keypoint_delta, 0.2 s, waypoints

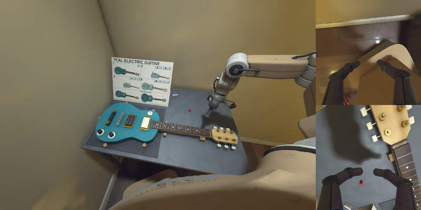R 295 504 369, 0 100 0, -60 0 -80, 22, tips 0 -20 130, 0 19 130. L -321 916 -165, 0 100 0, 22 0 98, 40, tips 0 28 146, 0 -28 147. Base. Head -20 49. Camera 1347, 0 75 66, 100 0 0

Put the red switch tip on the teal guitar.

R499499499497500496503500503t500500500i500500500 L499501500502499504500499495t500500500i500500500 B503494514
